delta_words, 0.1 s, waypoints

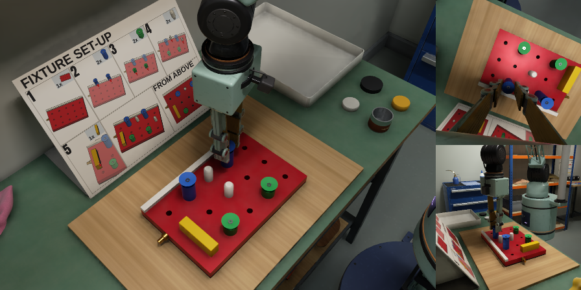R 10 720 589, 0 100 0, -48 0 -88, 37. Camera 823, -1 77 63, 100 1 0

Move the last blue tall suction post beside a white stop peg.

R down 2 tipaway 0 open 7
